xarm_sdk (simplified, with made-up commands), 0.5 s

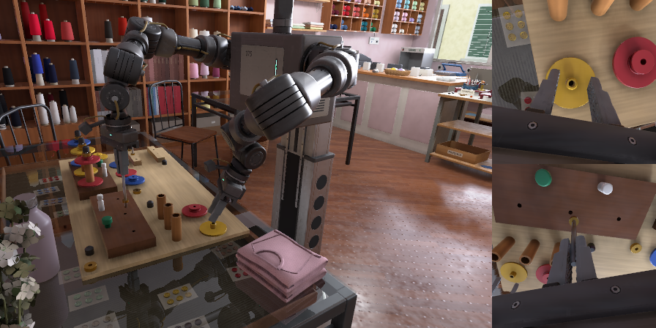R 591 -30 177, 0 0 -100, 25 -97 0, 7. L 404 150 65, 41 -22 -88, -47 -88 0, 37. Base. Camera 855 878 548, -57 -74 -36, -80 60 4
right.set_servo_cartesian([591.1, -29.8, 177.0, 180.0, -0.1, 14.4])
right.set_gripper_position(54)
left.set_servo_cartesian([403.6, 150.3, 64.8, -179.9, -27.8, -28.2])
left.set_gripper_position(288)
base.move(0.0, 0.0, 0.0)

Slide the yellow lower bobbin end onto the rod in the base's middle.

right.set_servo_cartesian([597.6, -22.0, 165.2, 180.0, -0.1, 13.9])
right.set_gripper_position(1)
left.set_servo_cartesian([403.5, 150.4, 64.8, -179.8, -27.8, -28.2])
